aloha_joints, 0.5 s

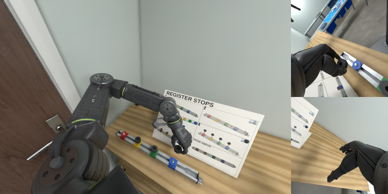R joints 155 74 -126 125 -89 78 -132, 436 -296 312, 0 0 -100, 100 0 0, 81, tips 13 -10 103, 18 89 104, 3 90 105, -11 90 102, -24 88 86. L joints 101 61 -108 127 111 -49 -38, 372 119 118, 0 0 -100, 6 100 0, 17, tips 13 -18 104, 12 -57 105, 6 -37 53, -8 -36 48, -18 -35 43. Torso joints 681. Base. Camera 115 63 549, 58 59 -57, 71 -70 0
[1.761, 1.056, -1.883, 2.215, 1.938, -0.850, -0.660, 0.21, 0.013, -0.018, 0.104, 0.012, -0.057, 0.105, 0.006, -0.037, 0.053, -0.008, -0.036, 0.048, -0.018, -0.035, 0.043, 2.702, 1.299, -2.208, 2.173, -1.560, 1.363, -2.309, 1.00, 0.013, -0.010, 0.103, 0.018, 0.089, 0.104, 0.003, 0.090, 0.105, -0.011, 0.090, 0.102, -0.024, 0.088, 0.086, 0.681, 0.000, 0.000, 0.000]

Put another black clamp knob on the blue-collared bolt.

[1.719, 1.046, -1.914, 2.235, 1.901, -0.814, -0.693, 0.02, 0.014, -0.031, 0.101, 0.014, -0.046, 0.102, 0.006, -0.037, 0.053, -0.008, -0.035, 0.048, -0.018, -0.035, 0.043, 2.703, 1.298, -2.207, 2.173, -1.559, 1.363, -2.309, 1.00, 0.013, -0.010, 0.103, 0.018, 0.089, 0.104, 0.003, 0.090, 0.105, -0.011, 0.090, 0.102, -0.024, 0.088, 0.086, 0.681, 0.000, 0.000, 0.000]
